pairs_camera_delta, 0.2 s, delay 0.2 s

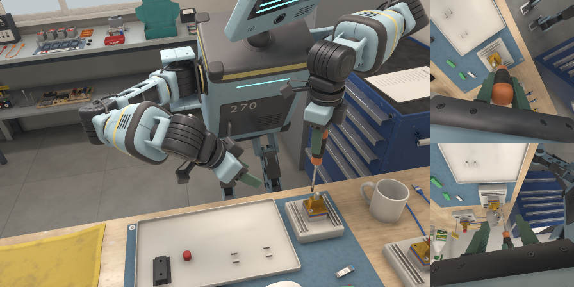R 77 70 742, 65 39 65, -42 -53 74, 50. L 245 2 769, 8 79 61, 58 -53 62, 29. Base. Camera 740, -7 -79 -61

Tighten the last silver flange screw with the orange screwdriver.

R: position x=+0 y=+0 z=+0 | L: position x=+21 y=+7 z=-8 rotation rx=-2.1 ry=-23.4 rz=-18.0 grip=-28
